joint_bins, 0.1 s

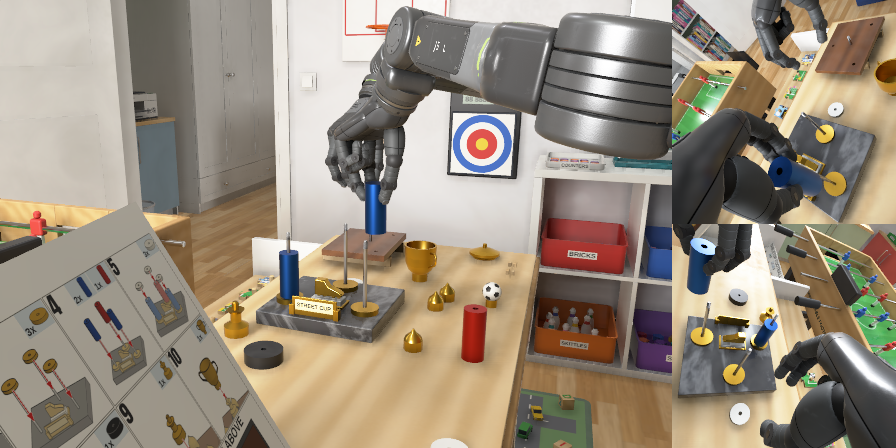R joints 112 77 -94 85 115 -69 -27, 507 -427 939, -7 11 -99, 82 57 1, 44, tips 15 17 124, 24 76 125, 6 76 125, -10 40 66, -21 39 60. L joints 107 -7 -84 68 85 -62 20, 503 -225 955, 0 1 -100, -51 86 1, 20, tips 15 -29 124, 24 -64 125, 6 -64 125, -10 -42 56, -22 -41 51. Torso joints 190. Base. Camera 596 604 1125, -4 -97 -25, -100 5 0

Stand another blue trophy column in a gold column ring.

127 128 127 128 128 129 128 117 128 128 128 128 128 128 128 128 128 128 128 128 128 128 128 126 126 127 124 128 130 125 14 128 128 128 128 128 128 128 128 128 128 128 128 128 128 128 129 128 128 128
